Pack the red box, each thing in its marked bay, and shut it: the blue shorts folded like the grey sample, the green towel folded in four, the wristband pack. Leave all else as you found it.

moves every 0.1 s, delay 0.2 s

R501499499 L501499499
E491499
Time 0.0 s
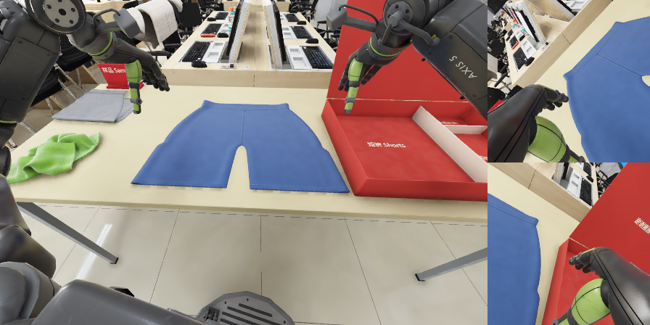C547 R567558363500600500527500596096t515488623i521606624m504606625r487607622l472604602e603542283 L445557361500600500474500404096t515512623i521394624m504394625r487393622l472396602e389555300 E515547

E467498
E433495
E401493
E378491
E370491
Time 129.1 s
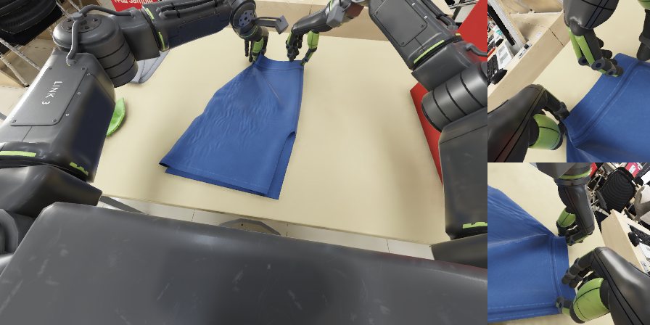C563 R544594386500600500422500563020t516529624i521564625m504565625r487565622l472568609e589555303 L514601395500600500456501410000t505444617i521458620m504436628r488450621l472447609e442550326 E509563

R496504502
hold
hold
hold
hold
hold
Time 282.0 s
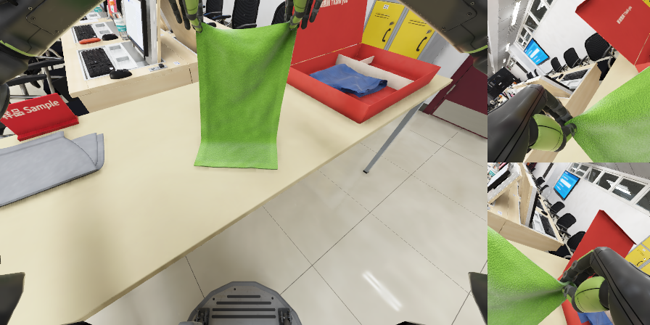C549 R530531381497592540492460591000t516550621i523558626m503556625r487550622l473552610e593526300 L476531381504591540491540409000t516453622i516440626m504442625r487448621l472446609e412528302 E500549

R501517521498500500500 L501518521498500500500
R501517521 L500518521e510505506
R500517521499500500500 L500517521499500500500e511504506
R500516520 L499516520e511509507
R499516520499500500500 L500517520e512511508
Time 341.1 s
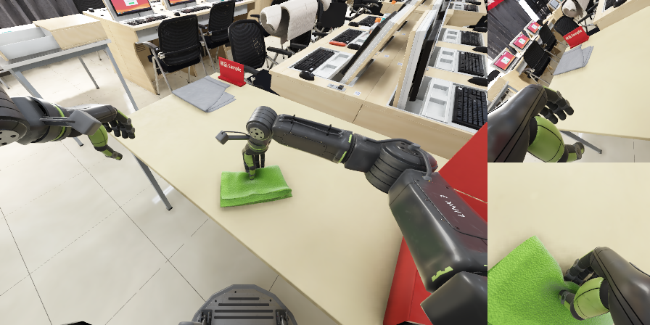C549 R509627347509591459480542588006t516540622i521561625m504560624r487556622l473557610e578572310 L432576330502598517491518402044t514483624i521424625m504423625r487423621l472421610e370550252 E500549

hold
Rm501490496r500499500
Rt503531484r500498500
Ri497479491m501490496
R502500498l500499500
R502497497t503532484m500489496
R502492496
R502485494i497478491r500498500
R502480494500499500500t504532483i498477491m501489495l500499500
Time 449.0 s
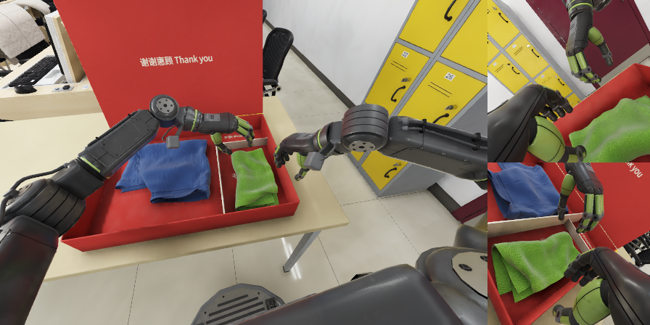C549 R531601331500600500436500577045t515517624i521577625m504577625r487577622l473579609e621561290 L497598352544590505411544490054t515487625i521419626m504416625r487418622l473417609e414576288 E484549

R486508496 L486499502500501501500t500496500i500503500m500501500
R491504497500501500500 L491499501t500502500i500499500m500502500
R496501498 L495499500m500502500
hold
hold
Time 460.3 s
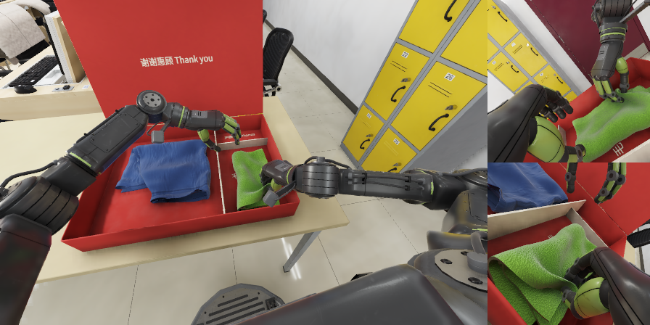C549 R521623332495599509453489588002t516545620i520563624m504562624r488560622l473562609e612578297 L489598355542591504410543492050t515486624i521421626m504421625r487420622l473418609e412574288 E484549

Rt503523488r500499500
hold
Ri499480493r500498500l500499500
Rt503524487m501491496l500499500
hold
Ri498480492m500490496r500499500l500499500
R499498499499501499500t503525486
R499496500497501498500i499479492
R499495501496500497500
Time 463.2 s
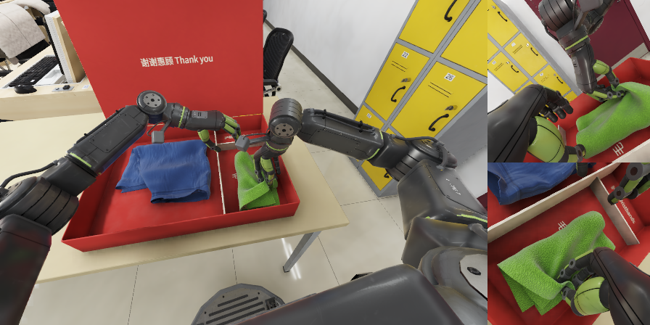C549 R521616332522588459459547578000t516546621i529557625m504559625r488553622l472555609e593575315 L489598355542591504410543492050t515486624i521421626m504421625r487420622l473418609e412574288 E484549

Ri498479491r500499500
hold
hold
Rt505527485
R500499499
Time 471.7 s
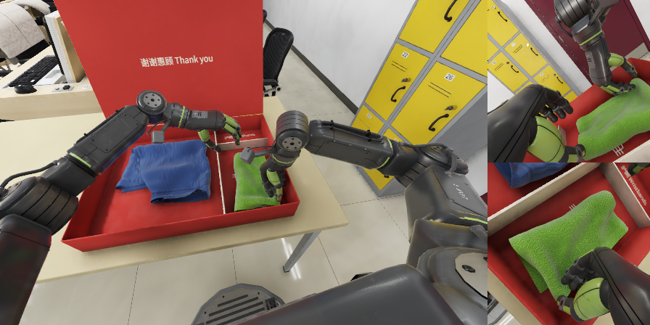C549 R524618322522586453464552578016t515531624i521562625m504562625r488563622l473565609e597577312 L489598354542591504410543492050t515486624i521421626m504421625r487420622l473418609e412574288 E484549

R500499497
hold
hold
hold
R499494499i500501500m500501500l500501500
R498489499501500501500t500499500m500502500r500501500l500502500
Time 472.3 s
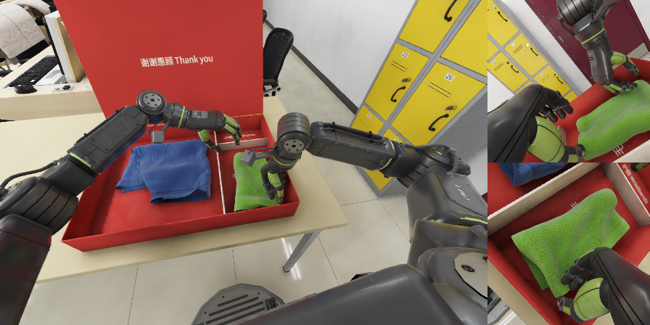C549 R525618321522586453464552578016t515531625i521562625m504562625r488563622l473565609e598577311 L489598355542591504410543492050t515486624i521421626m504421625r487420622l473418609e412574288 E484549

R497482500503500502500
R498478500504499502500t500497500i500502500m500503500r500503500l500503500
R499477500505497502500m500502500l500502500
R500477501505496503500t500497500i500504500m500503500r500503500l500503500
R502478502506495504500r500502500
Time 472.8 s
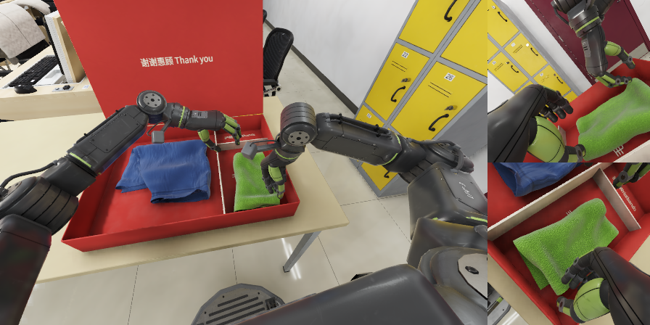C549 R524611322520588457462547580020t515529625i521564625m504565625r488565622l473567609e598574312 L489598354542591504410543492050t515486624i521421626m504421625r487420622l473418609e412574288 E484549

R504479503507495504500t501497500i500504500m500503500r500503500l500503500
R506480503507494504500
R507481503507494504500t500496500i500503500m500503500r500504500l500503500
R509483504507494505500
R511484505507494505500t500496500i500503500m500504500r500504500l500504500
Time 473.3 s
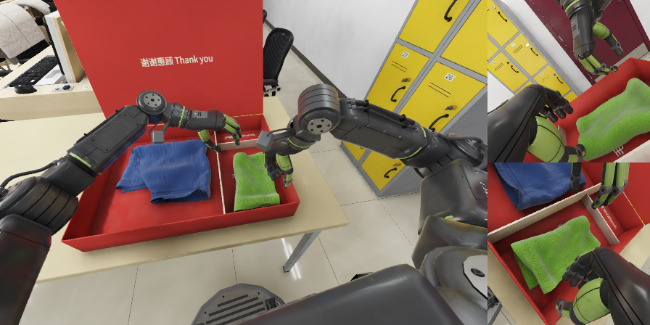C549 R526600324517594470451534580029t515525625i521569625m504569625r488569622l473571609e602569310 L489598355542591504410543492050t515486624i521421626m504421625r487420622l473418609e412574288 E484549

R514486505506494504500r500502500
R515488505506494504500t500497500i499503500m500503500r500502500l500503500
R514491505506495504500
R513494504505496503500i500502500r500502500 L499499499
R510496503504497502500t500499500m500501500
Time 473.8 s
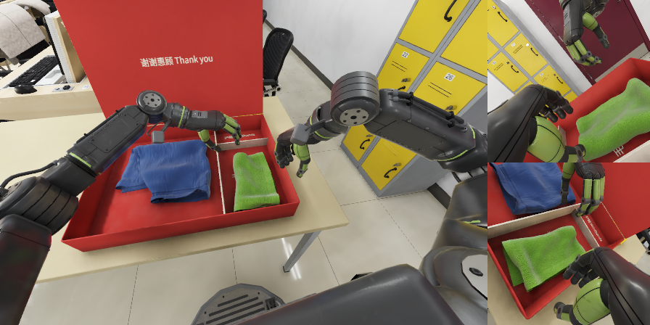C549 R533593328511598484440520578037t515521624i521573625m504573625r488573622l473576609e612564302 L489598355542591504410543492050t515486624i521421626m504421625r487420622l473418609e412574288 E484549

R506497502503498502500
hold
R500499499
hold
hold
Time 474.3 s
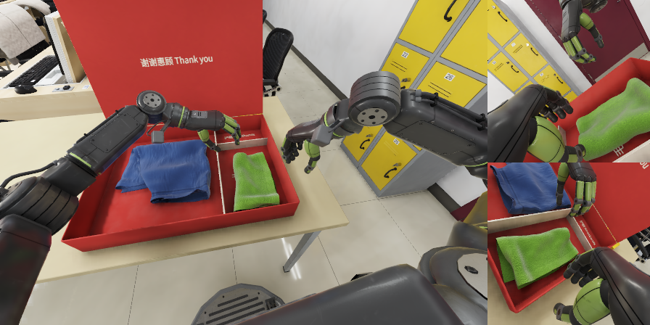C549 R537592330508599489436513576040t515520624i521575625m504574625r487575622l473576609e618561294 L489598355542591504410543491050t515486624i521421626m504421625r487420622l473418609e412574288 E484549

L496495493500498501500
L491491487500496501500
L484486480500493502500
L479483473500491502500
L475480467500489502500
L472479464499487502500e457481466
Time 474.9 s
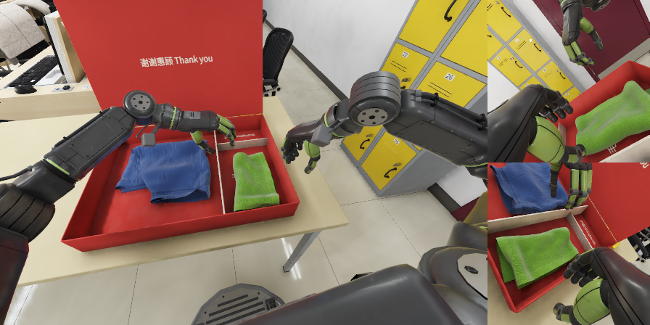C549 R537592330508599489436514576040t515520624i521575625m504574625r487575622l473576609e618561294 L485595350540591506410541486050t515486624i521421626m504421625r487420622l473418609e404573284 E484549

L471480464499487502500
L471482464499487503500
R500499500 L471485464499487503500
L470489465499487503500
L469492466498486502500
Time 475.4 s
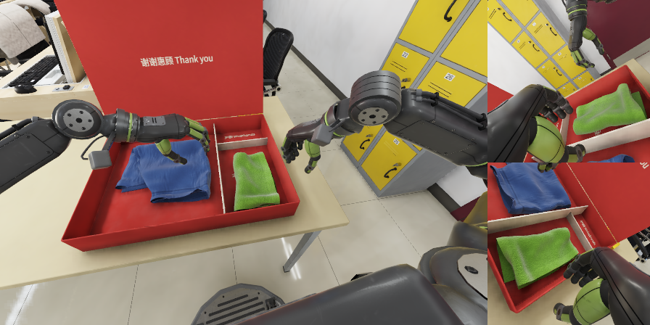C549 R537592330508599489436514576040t515520624i521575625m504574625r487575622l473576609e618561294 L469585330533593515415536462050t515486624i521421626m504421625r487420622l473418609e382564265 E484549

L469494467498485502500
L469495468498484502500
L468495468498484502500
L468495468498484502500
L468496469498484502500
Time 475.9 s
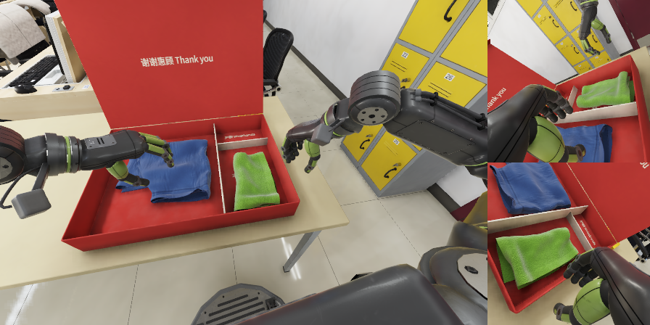C549 R537592330508599489436514576040t515520624i521575625m504574625r487575622l473576609e618561294 L452582313524595521428532438050t515486624i521421626m504421625r487420622l473418609e370557239 E484549

L467497470498484502500
L467498472498484502500
L471498475498486502500
L476499479498488501500
L482499486498492501500
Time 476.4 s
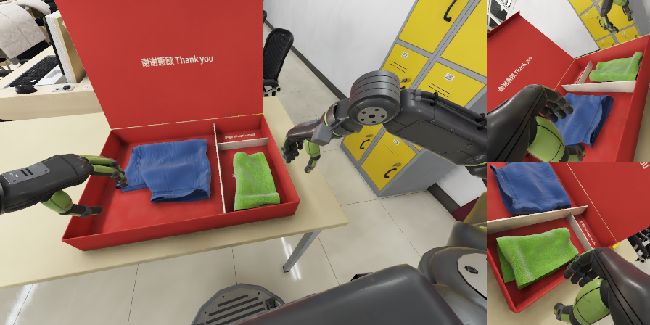C549 R537592331508599489436514576040t515520624i521575625m504574625r487575622l473576609e618562295 L434580298514596524449528418050t515486624i521421626m504421625r487420622l473418609e369552209 E484549

L487499492498495501500
L493499497
L498499499500499500500
hold
hold
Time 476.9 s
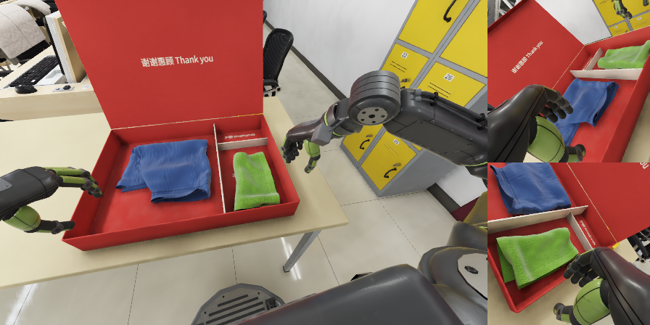C549 R537592331509599489436514576040t515520624i521575625m504574625r487575622l473576609e618562295 L426580292511597523459526413050t515486624i521421626m504421625r487420622l473418609e372550196 E484549

L500500500
hold
B499498501
B495492504
B490482508
B486472512
B481463516
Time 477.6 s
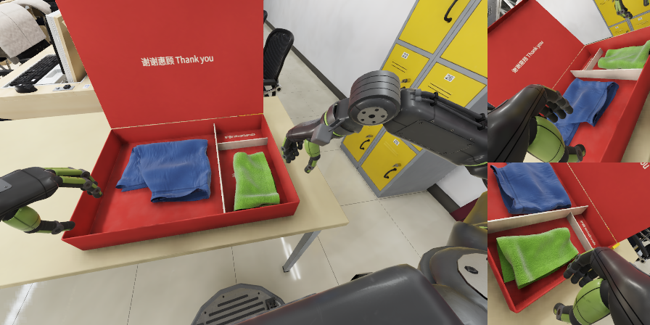C549 R537591330509599489436514576040t515520624i521575625m504574625r487575622l473576609e620561294 L427580292511597524459526413050t515486624i521421626m504421625r487420622l473418609e373550195 E484549

B477456519
B474450522
B472446524
B471443526
B470441526
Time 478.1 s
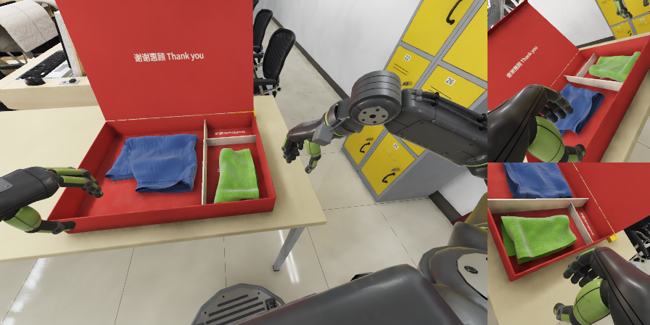C549 R538592331509599489436514576040t515520624i521575625m504574625r487575622l473576609e619561294 L427580292511597524459526413050t515486624i521421626m504421625r487420622l473418609e373550196 E484549

B470441526
B470442526
B472445525
B474449522
B477456519
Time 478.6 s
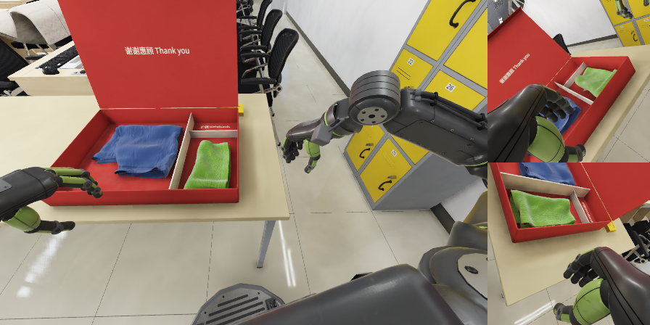C549 R537592331508599490436513576040t515520624i521575625m504574625r487575622l473576609e618562295 L426580292511597524459526413050t515486624i521421626m504421625r487420622l473418609e372550196 E484549

B481463516
B485471513
B489480509
B494489505
B498495503
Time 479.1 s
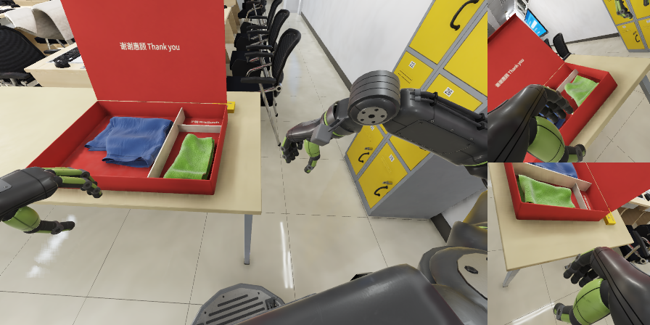C549 R537592331508599490436513576040t515520624i521575625m504574625r487575622l473576609e617562295 L426580292510597524459526413050t515486624i521421626m504421625r487420622l473418609e371550196 E484549

B500492506
B499484511
B499474518
B498465523
B498457529
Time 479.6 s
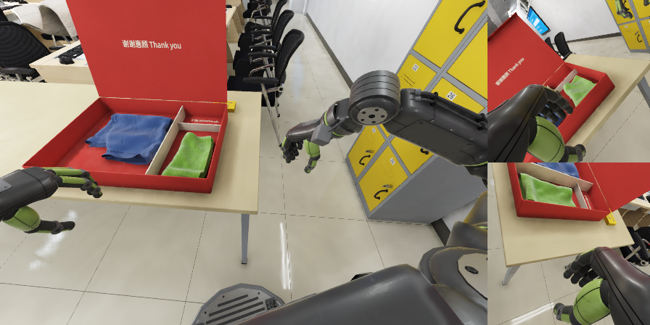C549 R538591331509599490436514576040t515520624i521575625m504574625r487575622l473576609e620561295 L427581292511596524459526413050t515486624i521421626m504421625r487420622l473418609e374550196 E484549

B497450533
B498445537
B498441540
B498438543
B498435544
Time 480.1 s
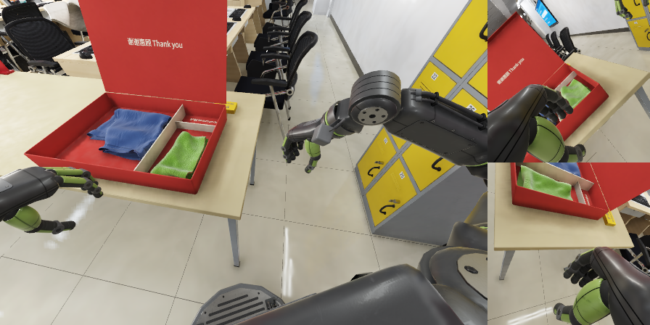C549 R537591331509599490436513576040t515520624i521575625m504574625r487575622l473576609e619561295 L427580292511597524459526413050t515486624i521421626m504421625r487420622l473418609e372550196 E484549

B498434544
B498434544
B498436544
B498439542
B497443539
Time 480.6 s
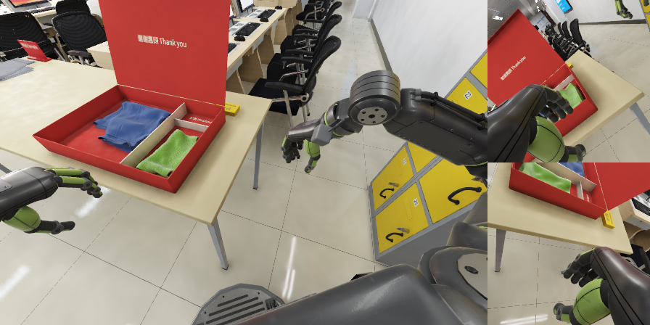C549 R537591331508599490436513576040t515520624i521575625m504574625r487575622l473576609e618562295 L426580292511597524459526413050t515486624i521421626m504421625r487420622l473418609e372550196 E484549

B497449535
B498455531
B499462525
B499469520
B499478515
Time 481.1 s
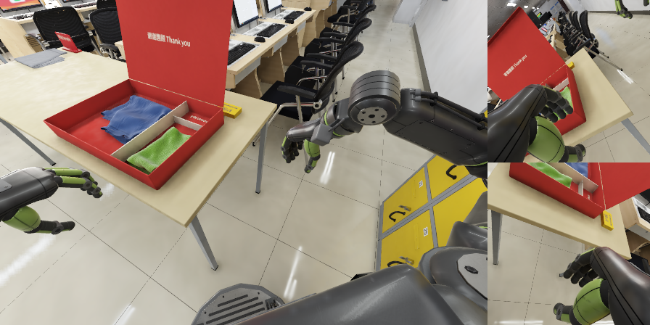C549 R537592331508599489436513576040t515520624i521575625m504574625r487575622l473576609e617562295 L426580292511597524459526413050t515486624i521421626m504421625r487420622l473418609e371550196 E484549

B499488509
B500495504
B503494505
B509486512
B515476521
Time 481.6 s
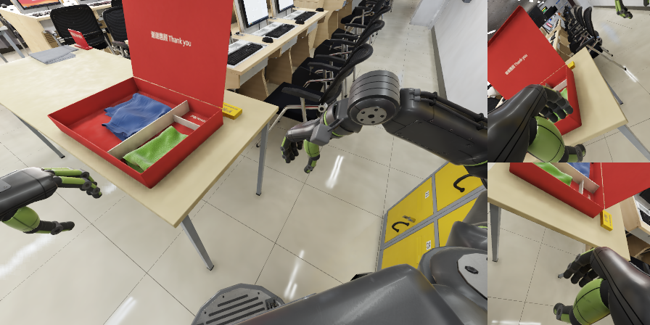C549 R537592330508599489436513576040t515520624i521575625m504574625r487575622l473576609e617562295 L426580292511597524459526413050t515486624i521421626m504421625r487420622l473418609e371550195 E484549

B520467529
B525459535
B529454541
B533450545
B535447548
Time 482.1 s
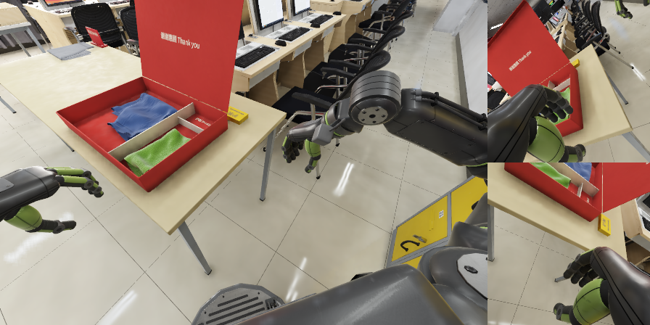C549 R538591331508599490436513576040t515520624i521575625m504574625r487575622l473576609e619561295 L427580292511597524459526413050t515486624i521421626m504421625r487420622l473418609e372551197 E484549

B536445550
B537444550
B536445549
B534448547
B531452543
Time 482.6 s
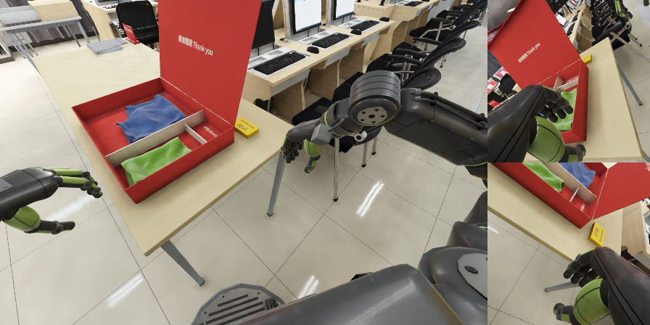C549 R537591331508599490436513576040t515520624i521575625m504574625r487575622l473576609e618562295 L426580292511597524459526413050t515486624i521421626m504421625r487420622l473418609e372550196 E484549

B528457538
B523464532
B518472526
B512480518
B507489510
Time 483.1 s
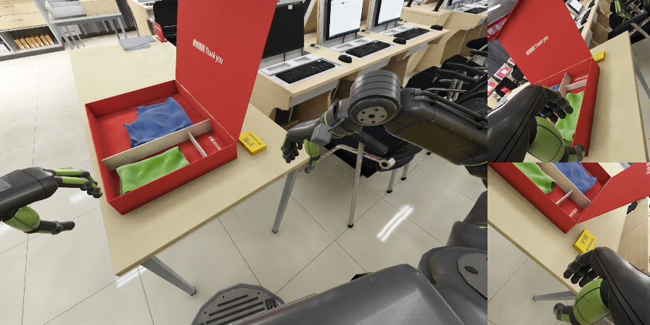C549 R537592330508599489436514576040t515520624i521575625m504574625r487575622l473576609e617562294 L426580292511597524459526413050t515486624i521421626m504421625r487420622l473418609e371550195 E484549

hold
hold
hold
hold
hold
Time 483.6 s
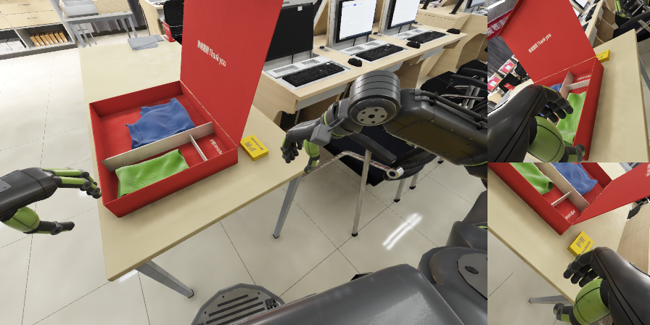C549 R537592330508599489436514576040t515520624i521575625m504574625r487575622l473576609e618562294 L426580292511597524459526412050t515486624i521421626m504421625r487420622l473418609e372550195 E484549

hold
hold
hold
hold
Rt500494501i500507500m500503500
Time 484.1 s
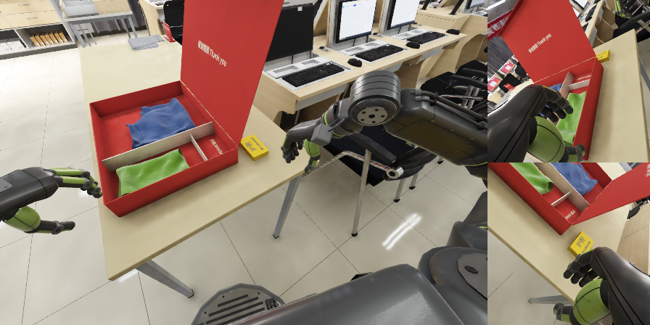C549 R537592331508599489436514576040t515520624i521575625m504574625r487575622l473576609e618562295 L427580292511597524459526413050t515486624i521421626m504421625r487420622l473418609e372550195 E484549

Rt500477500i500526497m500517499r500509500l499504500
Rt498461494i500541490m500533495r500522499l499514498
Rt499455484i500540486m500546486r500542490l497535487
Rt500467483i500530485r500541486l496537482
Ri500516490l498531478
Rt502494494m501510493r500513493l500516485
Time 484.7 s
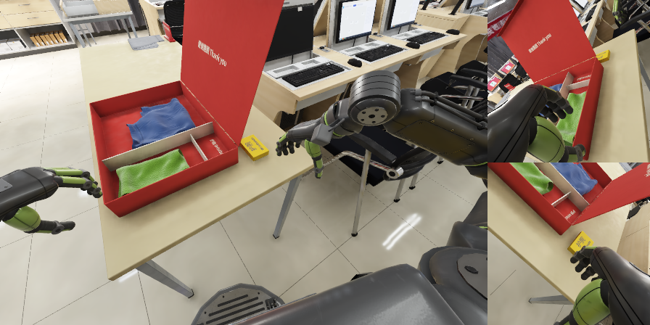C549 R537592331509599489436514576096t514482620i521613617m503607621r487598620l471593607e618562295 L427580292511597524459526413050t515486624i521421626m504421625r487420622l473418609e372550195 E484549

Rt501498497r500508495
Rm500504497l500503497
R499502503t500499499r500503497
R498504506501501501500r500500499l500500501
R497507510t500503502i500498501m500499500r500499500
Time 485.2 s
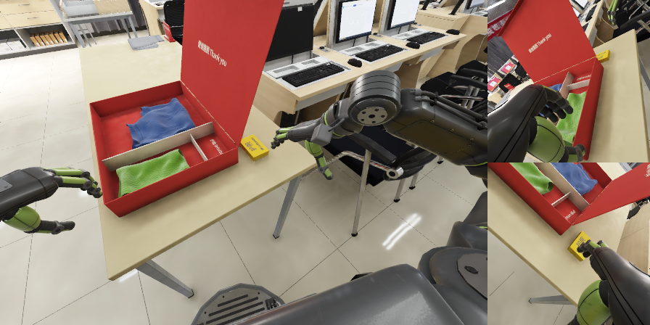C549 R537592331508599490436514576096t515464606i521629607m504630608r487630606l470625584e618562295 L427580292511597524459526413050t515486624i521421626m504421625r487420622l473418609e372550195 E484549

R496510513501501501500t500502502i500498502m500498502r500499502l500499501
R494513517502502501500t500503502i500499501m500499501
R493514520503502502500t500501501i500499501m500498502r500498502
R492514520503502502500t500503502m500499500
R492513520503502502500t500500501i500498502m500498502r500498501l501499501
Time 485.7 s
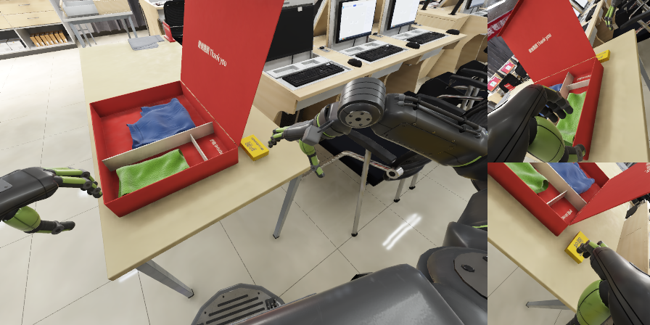C549 R535596337507599491438511578096t515466608i521628608m504629609r487630606l470623585e617564297 L427580292511597524459526413050t515486624i521421626m504421625r487420622l473418609e372550195 E484549

R491512521503503502500t500502501i500498501m500499500l501499502
R491512520502503502500t500499500i500498502m500498502r500498502
R491511520502502502500t500502501i500499500m501500500l500499502
R490510520503502502500t500507505i500497502m500499501r500498502l501498502
R489510520503502502500t500501502i500501500m500500501
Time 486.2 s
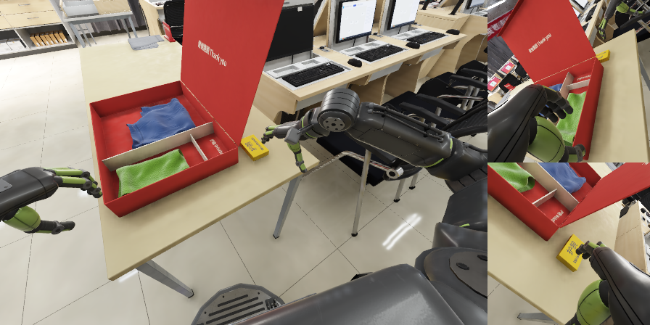C549 R530604348503600495441505581096t515468610i521625610m504627610r487627608l470622587e612570301 L427580292511597524459526413050t515486624i521421626m504421625r487420622l473418609e372550195 E484549

R489510520503502501500t500504503i500498502m500499501r500499501l500499501
R489509520502502501500t500496498i500499502m500498503
R488508520501502501500t500500499i500499501m500499501r500499501
R487507520501502500500t500506504i500496502m500497501l500501499
R487507520t500499500i500499501m500499500r500498501
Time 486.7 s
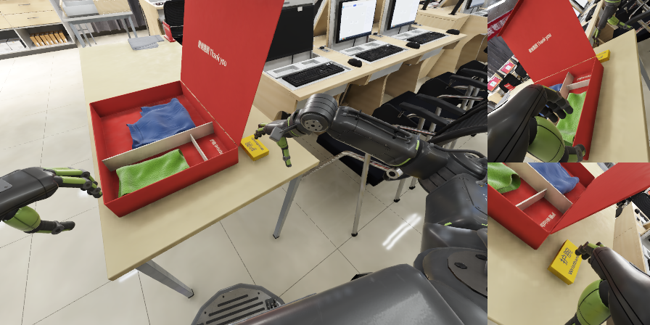C549 R524610359500600499444501583096t515472613i521624612m504625612r488625610l471618591e605576306 L427580292511597524459526413050t515486624i521421626m504421625r487420622l473418609e372550195 E484549

R487506520500502500500t500503502i500497502m500498501
R487506520t500497498i500501499m500501500
R488505519t500503501i500498501m500499501
R489503516501501500500t500499499i500501500m500499501
R492502511t500501501i500499501m500499500
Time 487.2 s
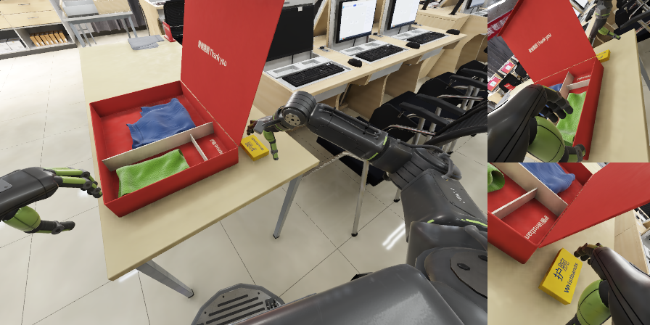C549 R517614370500600499447501585096t515473614i521621614m504623614r488623611l471619590e595580312 L427580292511597524459526413050t515486624i521421626m504421625r487420622l473418609e372550195 E484549

R495501507t500507504i500496502m500498501
Rt500514506i500492503m500496501
R500499500500501501500t500512505i500493503
Rt500492496i500505498m500501500
R501499499500500500500m500503500
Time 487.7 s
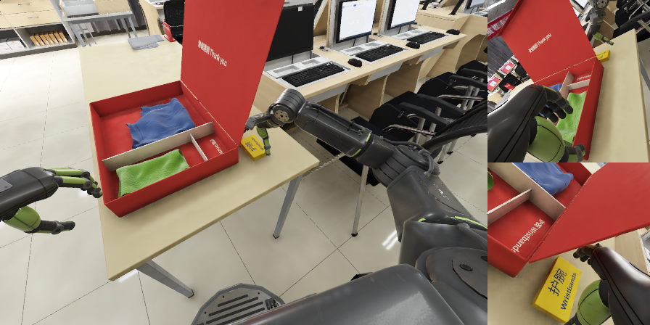C549 R513615376500600500447500585096t515480618i521617616m504621615r488623611l471619590e590581315 L427580292511597524459526413050t515486624i521421626m504421625r487420622l473418609e372550195 E484549

R500499500t500488494i500507497
R499500501e499497502
R498500503
R498501504t500497498i500502498m500502498r500502499l499502498
R497501504
